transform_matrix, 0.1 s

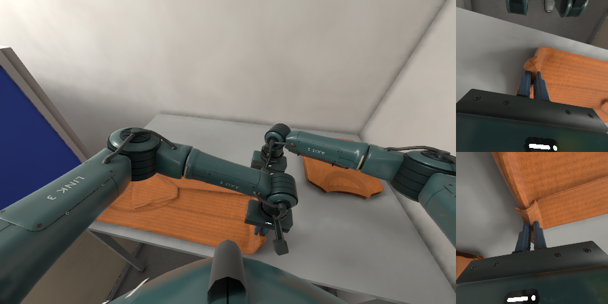R 509 -128 70, 2 8 -100, 21 97 9, 8. L 324 -95 65, 2 8 -100, 20 98 9, 8. Base. Head 0 42. Camera 113 0 570, 74 0 -67, 0 -100 0
right matrix: -0.978 0.206 0.022 0.509 0.208 0.975 0.084 -0.128 -0.004 0.087 -0.996 0.070; gripper: 0.008
left matrix: -0.980 0.196 0.020 0.324 0.197 0.977 0.084 -0.095 -0.003 0.086 -0.996 0.065; gripper: 0.008
base: 0.000 0.000 0.000
head: -0.001 0.735

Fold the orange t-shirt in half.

right matrix: -0.978 0.207 0.018 0.512 0.207 0.976 0.070 -0.112 -0.003 0.072 -0.997 0.087; gripper: 0.005
left matrix: -0.980 0.196 0.020 0.327 0.197 0.978 0.067 -0.078 -0.006 0.069 -0.998 0.081
